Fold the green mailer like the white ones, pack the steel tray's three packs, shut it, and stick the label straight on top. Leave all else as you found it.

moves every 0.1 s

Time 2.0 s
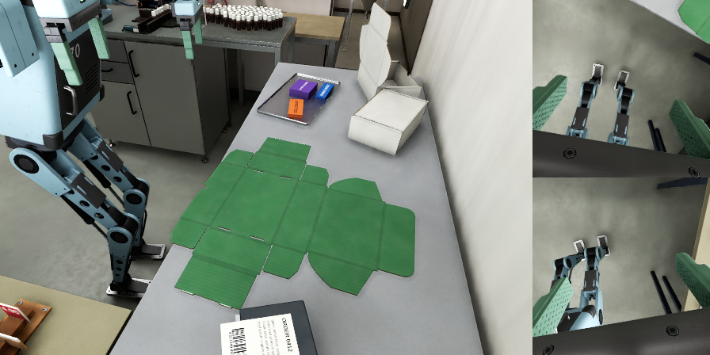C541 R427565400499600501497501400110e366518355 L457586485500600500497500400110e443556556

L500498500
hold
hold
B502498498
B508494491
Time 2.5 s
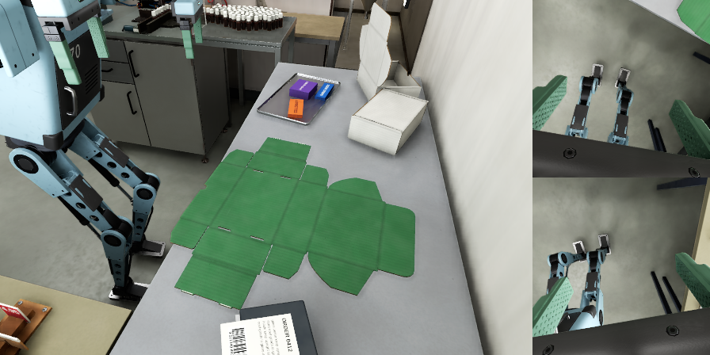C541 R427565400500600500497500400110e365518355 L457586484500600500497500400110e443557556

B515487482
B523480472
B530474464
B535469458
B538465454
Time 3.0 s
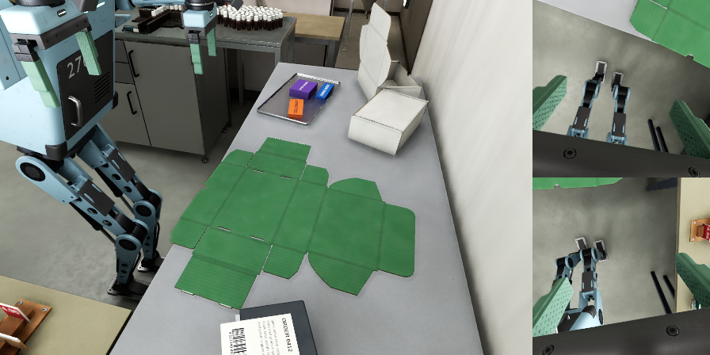C541 R430565377500600501484501401110e363518341 L470586456500600500484500401110e463557533

B539464452
B539464451
B538466454
B534470458
B529474464
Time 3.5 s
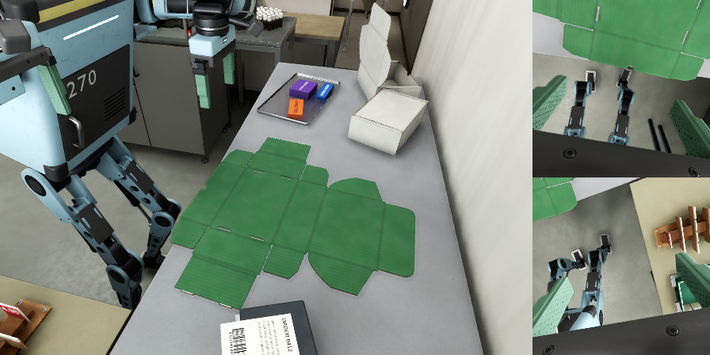C541 R428565344500600501467501406110e356518321 L482586416500600500468500405110e488557492

B524479471
B516486481
B508493490
hold
hold
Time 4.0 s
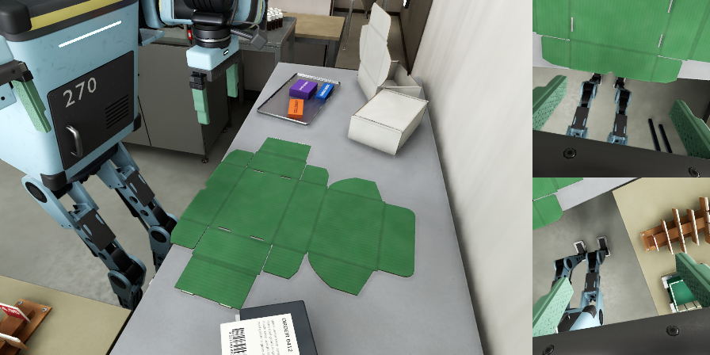C541 R426565335500600501463501407110e352518314 L483586404500600500463500407110e495557476

hold
hold
hold
hold
hold
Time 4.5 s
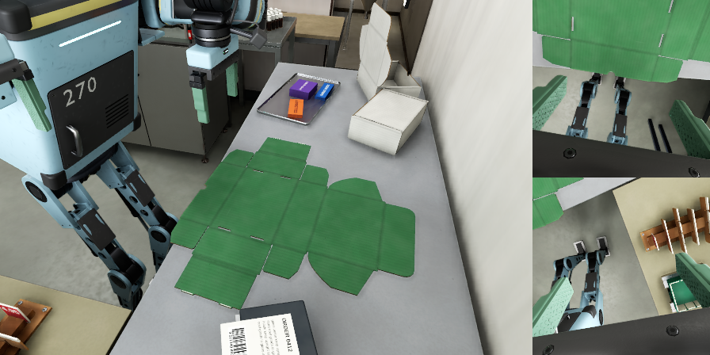C541 R426565336500600501463501407110e352518314 L483586404500600500463500407110e495557476

R500501502501501499489 L500503504500500500495
R504509508507506496500 L504518519498499500500e508497528
R507516515514512492481 L508534536497499501491e513500552
R510516522520516490500 L511541546497498502500e512513560
R512513526524519491500 L509543546497498502496e507525557
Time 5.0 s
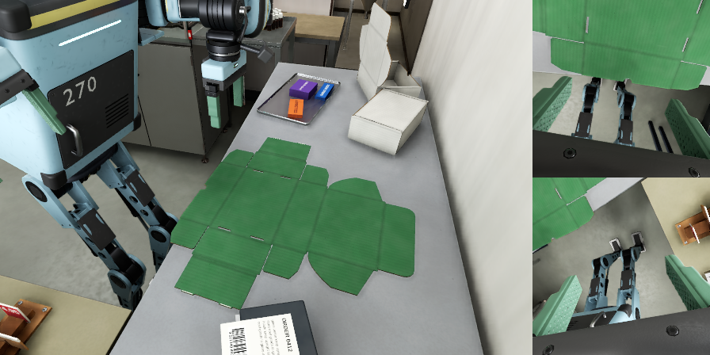C541 R429571343513596523447526419090e349527310 L486600420498600496465495406096e499559494

R515510528529523491500 L509542544497499501500e502527555
R518506530532525492500 L509538541497499501496e497523552
R518500530534526496500 L508537539497499501500
R518493528535526500500 L508534537497499501500
R518489524535526502500 L507530532498499501500
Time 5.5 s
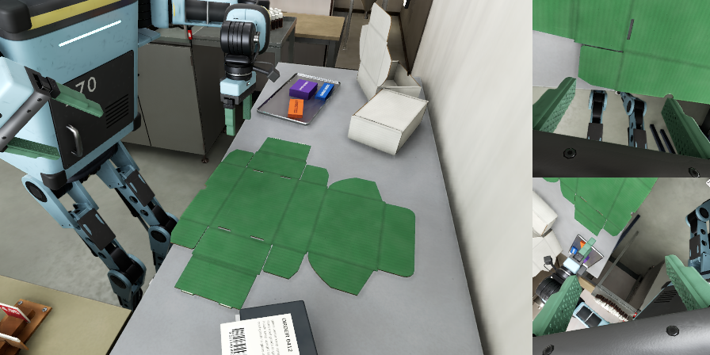C541 R438571359539568562423562482090e345551305 L490621442497599490467489406092e496572522

R518487520535525504500 L506524526499499501500
R517485515536523508500 L503513515
R517483512537521510500 L501504505500499500497
R517482507537519512500 L500500500
R517483504537518514500 L500500500500500500500
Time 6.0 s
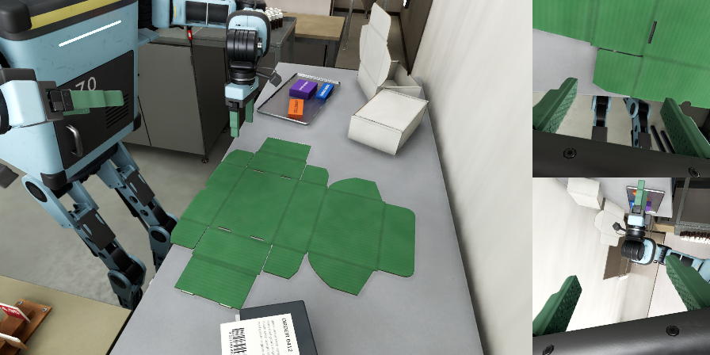C541 R448562366559530575420532550090e344567305 L491626447496599489468488406089e493575531

R516484500536517517500 L500500500
R516486498536515518500
R517487496537514518500
R517489494537512517500
R516492493538511517500
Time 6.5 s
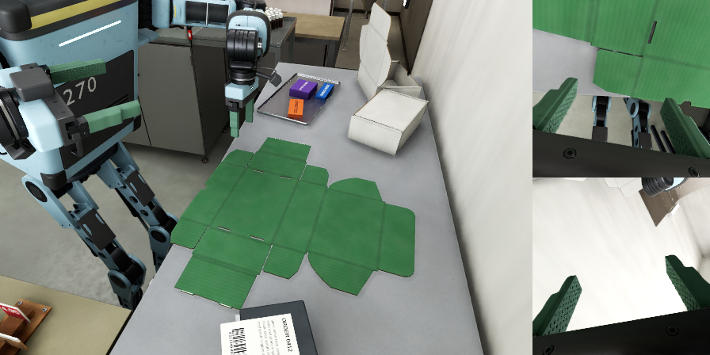C541 R457555365572503569437462568090e344568305 L491626447496599489468488406089e493575531

R516495491538510517500
R516499490538508518500
R516501489536507518500
R514502491529506517500
R511503493523505515500
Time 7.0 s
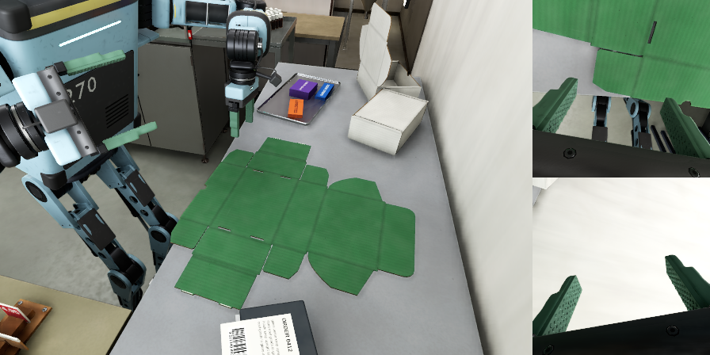C541 R465555360583492555469411533090e347567304 L491626447496599489468488406089e493575531

R510503494521504514500
R510505494521504514500
R510507494522504513500
R510509495524504514500
R511512495526504516500
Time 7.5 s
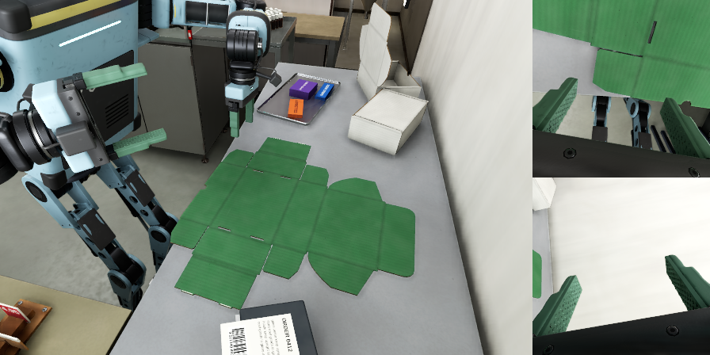C541 R470558357588494547494400498090e350566303 L491626447496599489468488406089e493575531

R514515494531504518500
R515520495535505521500
R515524496535506524500
R514526498533507525500
R513529502533507525500
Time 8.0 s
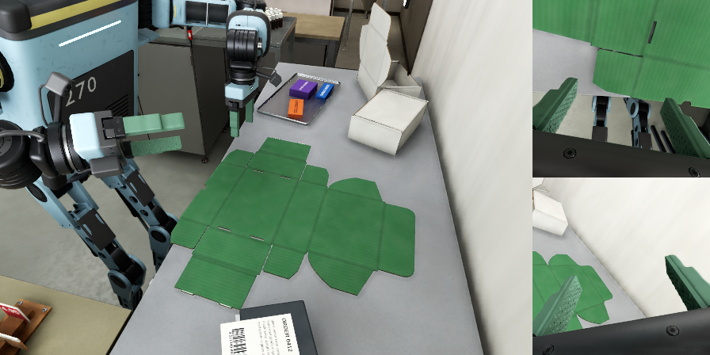C541 R478571356593510536532430437090e357566302 L491625447496599489468488406089e493575531

R512532505534507526500
R510535508534507526500
R507536511533508527500
R505538514531509529500
R504539517528509531500
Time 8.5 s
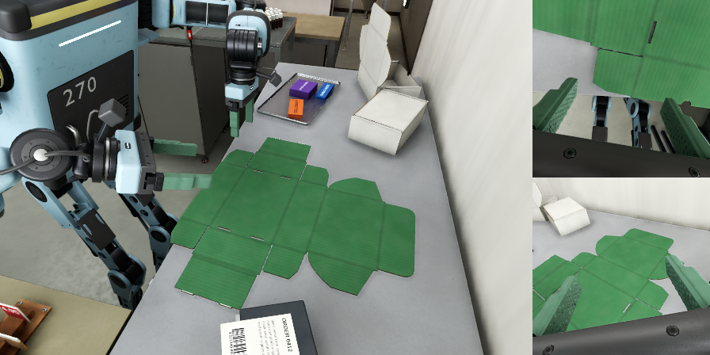C541 R482591362585539536539500408090e368570301 L490625447496599489468488406089e493575531

R501542520525510533500
R497543521521511535500
R492544523517511538500
R487543523511511539500
R482540520504511539500e543502509
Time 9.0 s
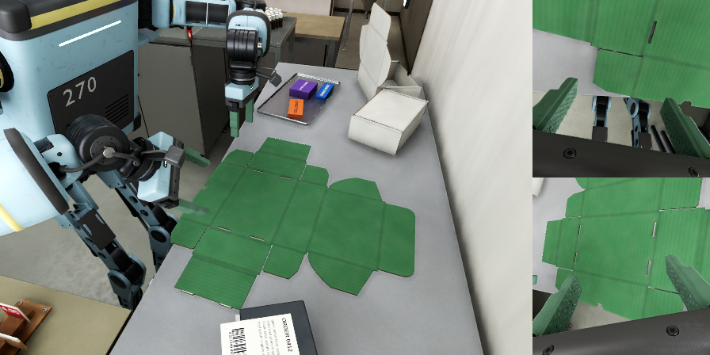C541 R477614373551578536501542409090e387576304 L491625447496599489468488406089e493575531

R479535515498511537500e543498511
R480525506494509532500e537496511
R481518501492507527500e532495511
R482512498488506523500
R485507497488504517500
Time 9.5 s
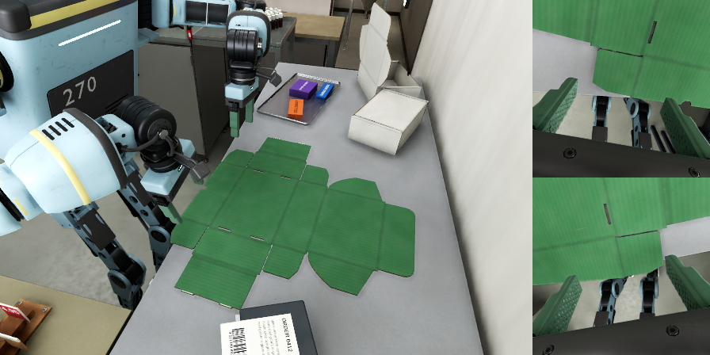C541 R467625375508598515469517406090e406574311 L491626447496599489468488406089e493574531

R492503498493502509500
hold
hold
R500520501499499500503 L498519497501500500504
R501539503498499501507 L497538495502499499508
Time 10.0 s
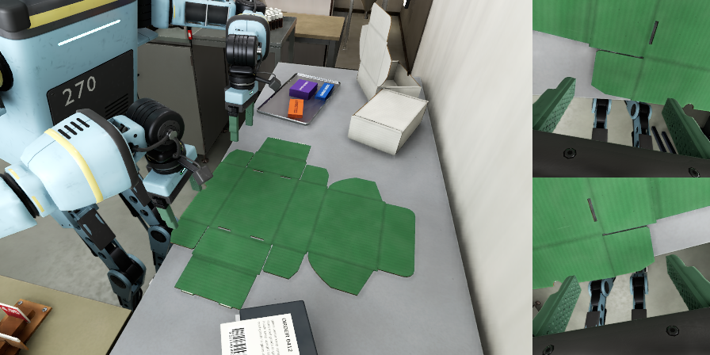C541 R465631375503599510468511406097e410574313 L490631446496599490468489406097e493576530

R501543503 L497543495
R501536502498500500503 L498536496501500499503e499514493
R500529502 L498529497501500499500
R499523501 L499522498
R500516500 L500516499
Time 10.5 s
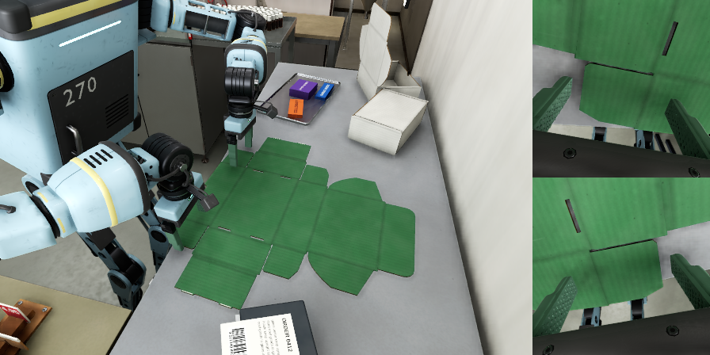C541 R465648376503600508468509405100e411583315 L489648444497600492468491406100e492584526

R500513501e501502502 L499513499
R501508501e503500501 L499508499
R501504503e503501502 L499505498
R502504505 L498505495
R503504508 L497505492
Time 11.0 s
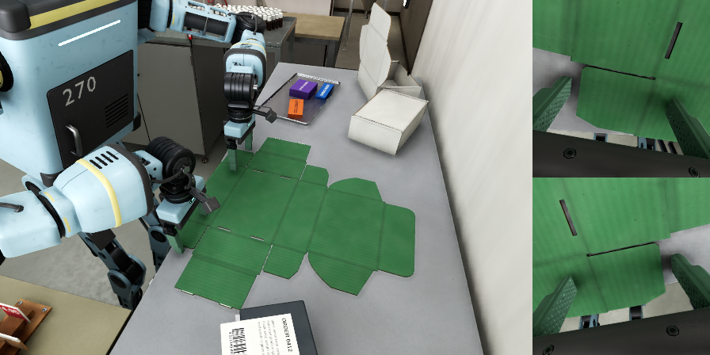C541 R465650376502600506468506405102e412584316 L489650444499600494469494405102e492585525

R504504511 L496504490
R504503511 L495504489
R503503508 L496504491
R503503506 L497503493
hold
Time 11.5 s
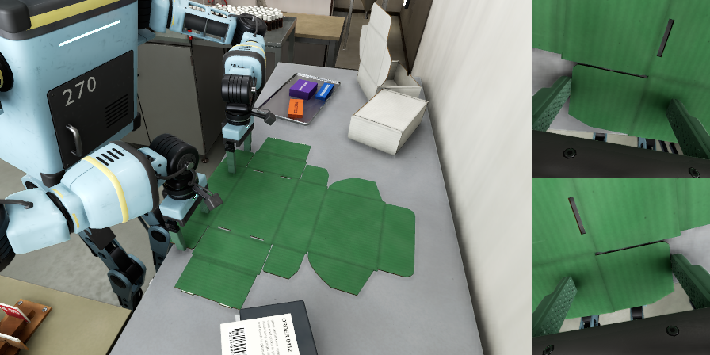C541 R466650378502600505468505405102e414584318 L488650442499600495468495405102e493586522

hold
R502497505 L498497495
R502490505505499498500 L498490495495500502500
R502481506510499496500 L498482494490500504500
R502476507515500494500 L497477493484500506500
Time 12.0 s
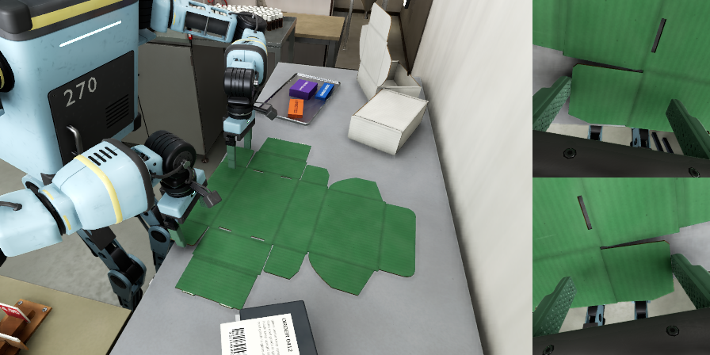C541 R466645378504599513469513406102e412583316 L488645442496599487469486406102e492585525

R502474508521500491500 L496474493478500508500
R502474508525500490500 L495474492475500509500
R503478511520500492500 L495479489480500507500
R504485513513499495500 L494485487487501505500
R504493511 L495492488
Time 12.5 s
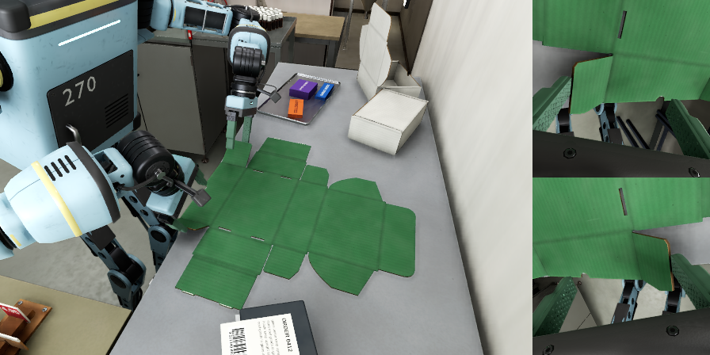C541 R467634381514591540472542414101e400582310 L487633439487591460471458414102e487583538

hold
R502502506 L497503493496500502500
hold
R502503506504500499500
hold
R502503507503500499492 L496502493496500501491
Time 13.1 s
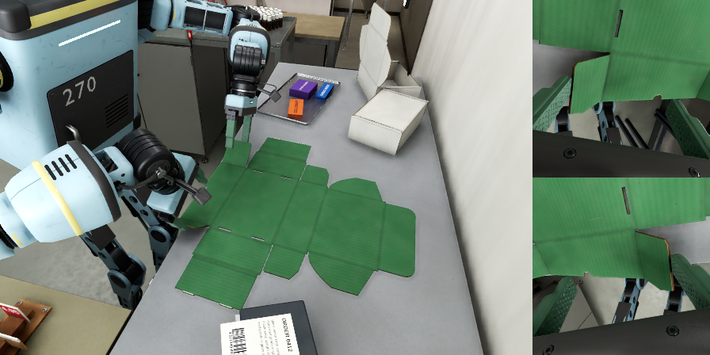C541 R467633382513591540471542414101e401582310 L487633439487591460471458414102e487583538

R504499512502500499500 L494499487498500501500e504499492
R506496519500499500474 L492497480500500501481
R508500523499499501500 L490500477501500500500
R508506523498500502476e524501511 L490507477502500500477
R507513521498500501500 L491514479502500501500
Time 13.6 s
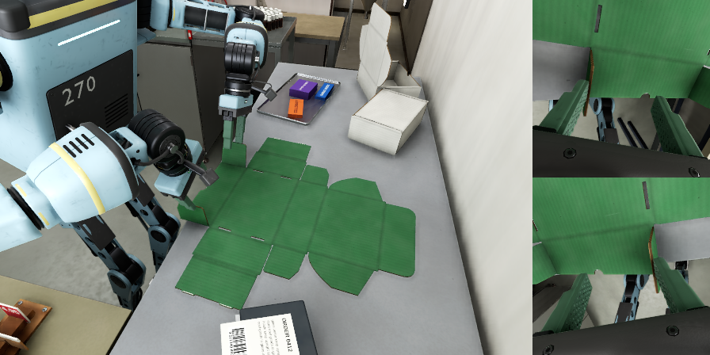C541 R470630389512593535471537412060e410580314 L485629431489593465471463412060e492581528

R506517519500500500481 L492519481500500501480
R505522514502500500500 L494524486498500501500
R507518514505500498494 L496519485495500501495
R505516512507500497500 L496516488492500502500
R503518510508500496500 L495518490491500503500
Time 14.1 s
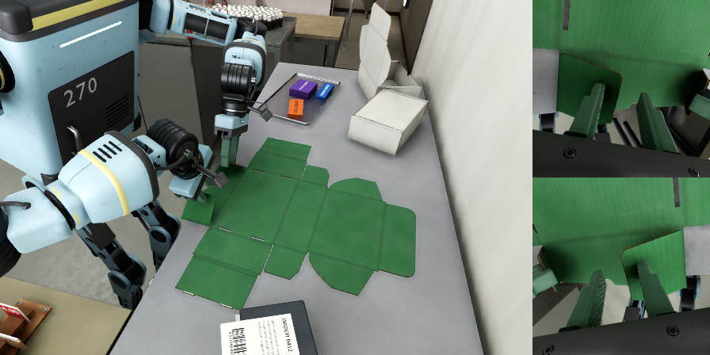C541 R473639397513591539472541413035e414587318 L482639423487591461471459414035e492589522

R503517507508500497500 L497517493493500503500
R503516505506500498500 L498516494495500502500
R502512503 L499513496496500501500
R501508503501500499500 L499509498
R500505502
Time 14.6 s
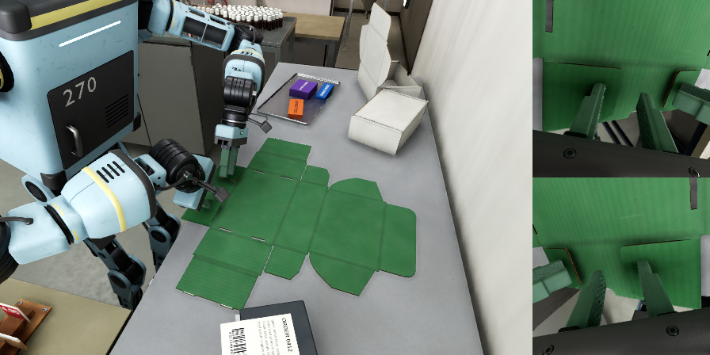C541 R473646400516587547473549417035e411592319 L481645420485587452472450418035e489593524

R500503501 L500505499
R499494498497500502500 L501496503504500500500
R497485495493500504500 L502486507508500498500e508485493
R496478490489500504500 L504479511511500496500
R494478487487500505500 L504478513514500495500
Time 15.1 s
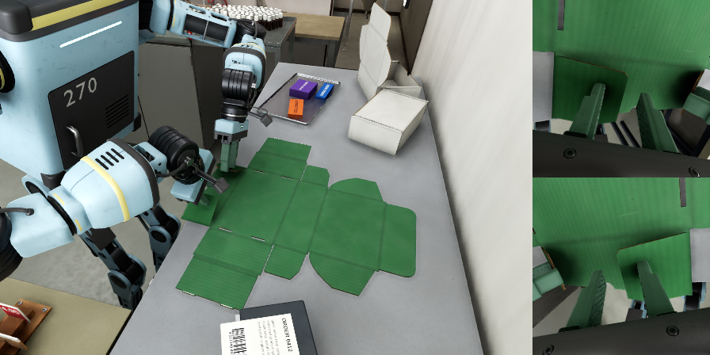C541 R473640397513592538472540413035e414587319 L482640423487592462471460413035e492588522

R494481485486500506500 L505480515514500495500
R495481484487500506500e513476502 L507480515513500495500
R497478485489500504500 L509478514511500496500
R500477481491500503516 L513477515509500497516
R505483469494500503500 L524483520507500498500
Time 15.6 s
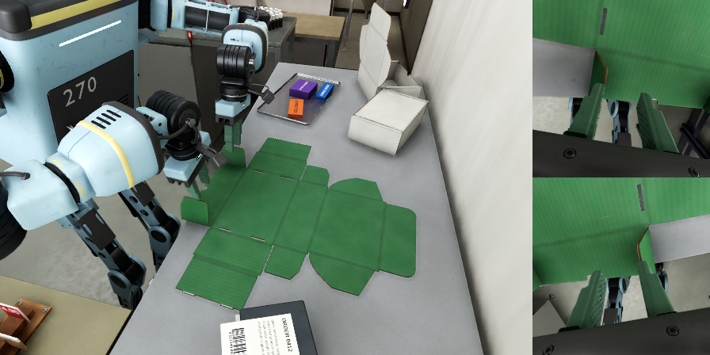C541 R471628388506599516469517406036e419576319 L486628431495598483469483407042e496578518

R511489455496500502531 L537489527504500499525
R514496446498500501500 L545495532502500500500
R515499442499500500514 L549499534502500500513e494491528
R514507445499500500500 L545507532
R511516450499500500512 L540516530500500499512
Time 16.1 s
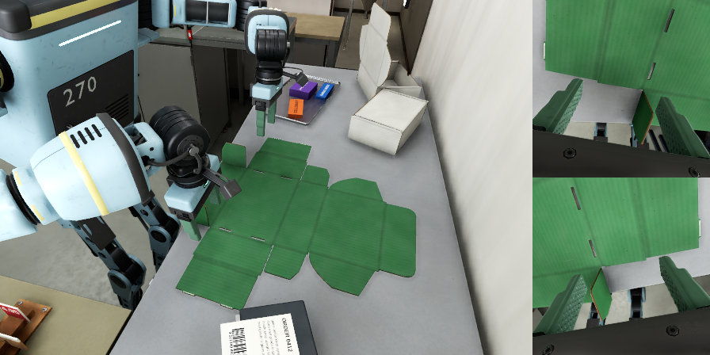C541 R479626361504599512469513406078e411572313 L509626448496599488469487406078e493573530

R509528454 L537527530
R507531460e492507497 L532531527
R504521475 L519521516
L506508506
R500500500 L500500500
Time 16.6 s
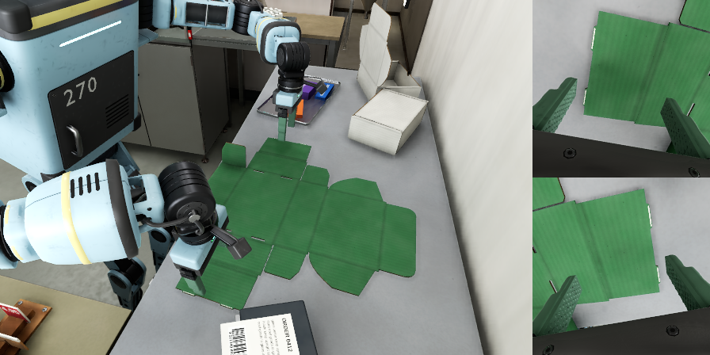C541 R483637344503599512469512406090e408575312 L522637460496599488469487406090e490577536

hold
hold
hold
R500514500498500500500 L500514499502500500500
R501527499497500501500 L501527499503500499500
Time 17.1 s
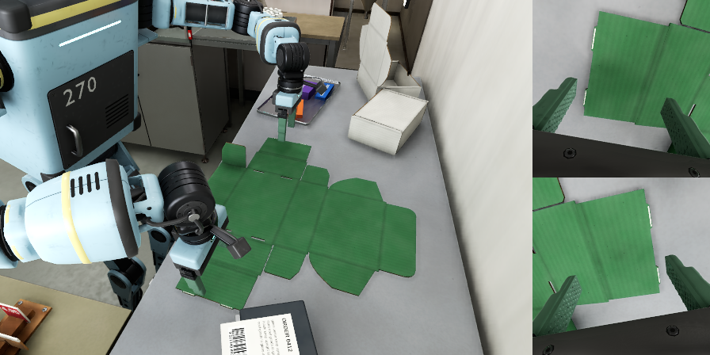C541 R483639344504599510469511406090e408576312 L522639459497599489469489406090e490577535

R501529499 L501529499
R501521500499500500500 L501520499501500499500
R500515501499500500500 L500514500
R500511501 L499511500e501501497
R501505502 L499506499
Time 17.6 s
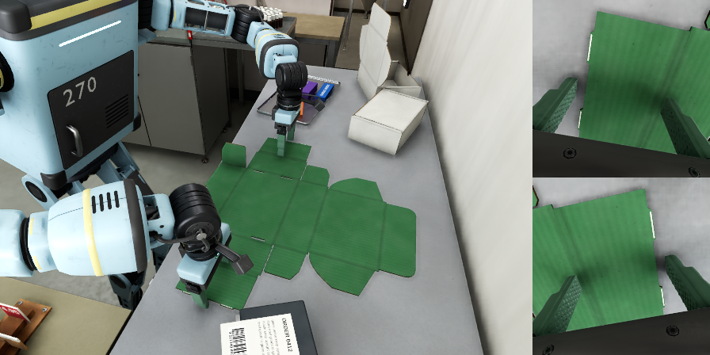C541 R483650344503600508469509405090e410581314 L522649459497600491468491406090e490581533

R502503503 L499503496
R502503506 L498503493
R503503509 L497503491499500501500
R504502510 L497503490
R504501509 L497501491
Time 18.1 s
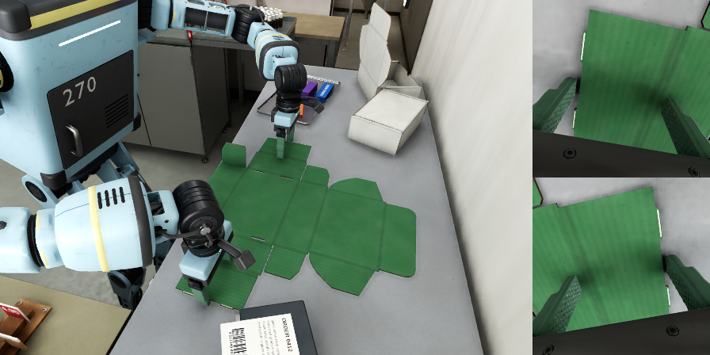C541 R483650346502600506469507405091e411581315 L521650457498600494469493405092e491581530

R502496506 L497496493
R502489504 L498489494497500501500
R502481506504500498500 L498481493495500501500
R502478508505500498500 L497478492494500502500
R503478512 L495478490
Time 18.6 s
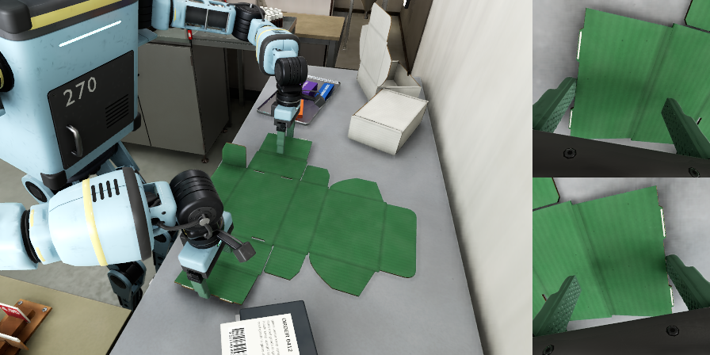C541 R484644347503600509469509406092e411579314 L521644456497599490469490405092e491579532

R505479513503499499500e504490500 L495479488
R504486511 L496487490
L497495493
hold
hold
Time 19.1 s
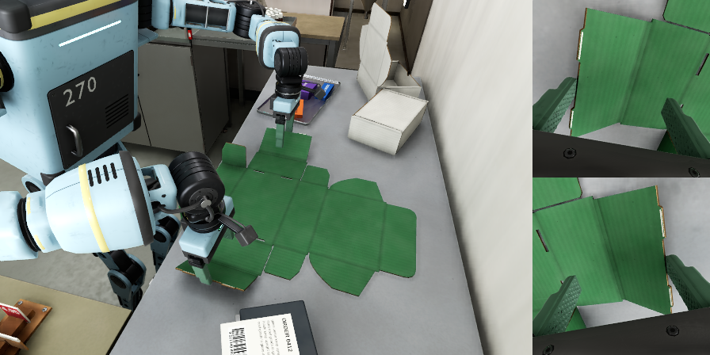C541 R485638350503599510469510405091e412576314 L520638453497599490469489405092e492577530

hold
R504492512 L496492488
R507485521 L493484479
R511484529 L490483470
R512490533 L488489466
